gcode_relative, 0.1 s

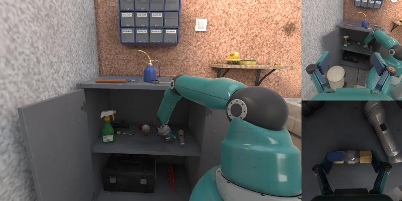R 184 -798 509, -26 -59 -77, -91 41 0, 85. L 344 73 1055, 19 -98 -11, -98 -20 6, 96. Camera 278 112 1018, 3 -97 -26, -100 -4 2

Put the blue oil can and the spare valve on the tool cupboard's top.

T1 G91 G1 X0.2 Y-0.2 Z11.6 A0.0 B0.0 C0.0 S71.7
